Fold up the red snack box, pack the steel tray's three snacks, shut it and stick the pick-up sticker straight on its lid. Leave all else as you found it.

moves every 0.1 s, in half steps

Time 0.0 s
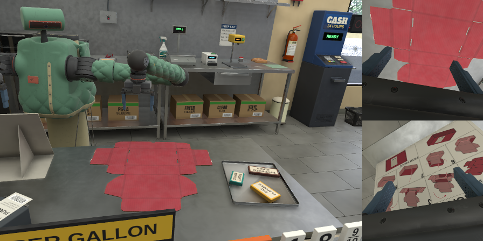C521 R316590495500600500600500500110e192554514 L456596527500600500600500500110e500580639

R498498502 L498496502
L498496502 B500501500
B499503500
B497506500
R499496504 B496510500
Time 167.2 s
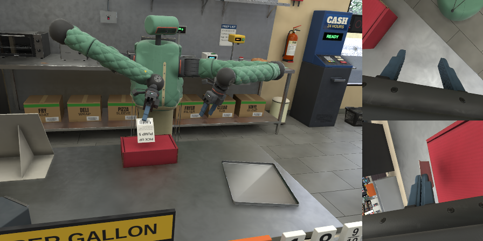C521 R463609526485563424483574565000e357521582 L536609557467593515570514570062e641561641

hold
R496516501 L480502490500500500460
R495534503 L457506471500500500460
R495542505 L430510452500500500460
R494540511500502502500 L412514438500500500460e435498406
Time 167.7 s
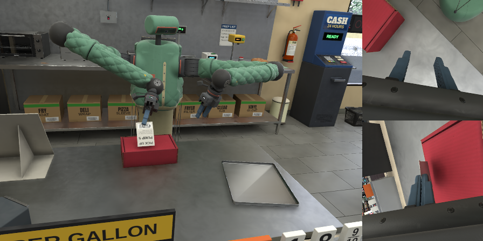C521 R463615526485563424483574565000e358525580 L528610551467593515570514570034e635560632

R492538521 L399516431500500500466e422498397
R493532527 L399516431e414500398
R493532525 L399516431e411502403
R496534522 L397516431498500500500
R497532516e511524486 L400516429
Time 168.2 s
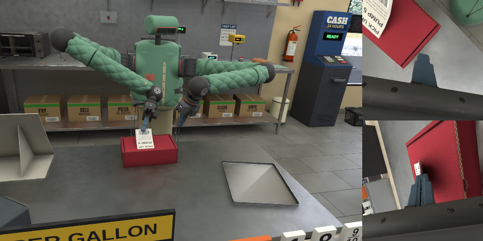C521 R461625531484563424483574565000e360530577 L504615533467593516570513570000e614559606

R496526511e506518489 L399518431
R496522509 L401522442
R496518507 L403530454
L407540474e415526445
L418544490e425524455
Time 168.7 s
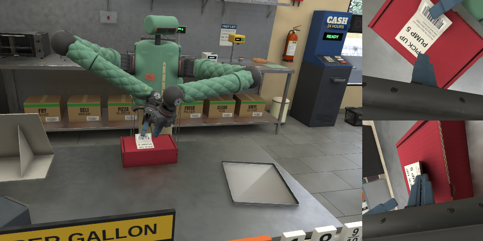C521 R461632533484563424482574565000e361533576 L475625517467593516570513570000e590562588

R499496506 L435544499
L453542501
L474536499
L490526500
L502512502
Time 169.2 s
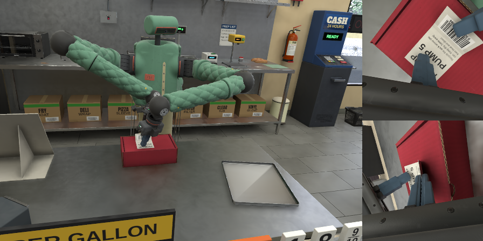C521 R461632533484563424483574565000e361533576 L464635516467593516570513570000e582567584

R500496502 L502508502
hold
hold
R500498502500500500512
hold
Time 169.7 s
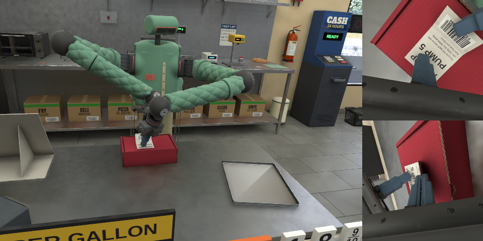C521 R461632533484563424483574565000e361533576 L464635516467593515570514570000e582568583

hold
R500496502
hold
hold
R498496508
